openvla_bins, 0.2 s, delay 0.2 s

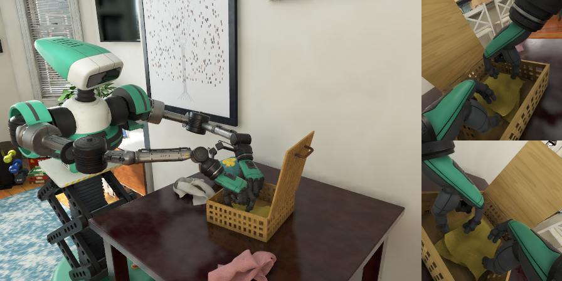R 94 220 1084, 14 95 28, 96 -7 -26, 39, tips 15 20 124, 24 73 126, 6 74 125, -10 40 66, -21 39 59. L 121 207 1174, -14 98 14, -47 -19 86, 30, tips 15 -24 124, 24 -70 126, 6 -69 125, -10 -41 64, -22 -39 59. Camera 1352, -3 -95 -32

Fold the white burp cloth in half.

127 128 128 128 128 128 104 128 128 128 128 128 128 128 128 128 128 128 128 128 128 128 128 128 128 128 128 128 80 128 128 128 128 128 128 128 128 128 128 128 128 128 128 128
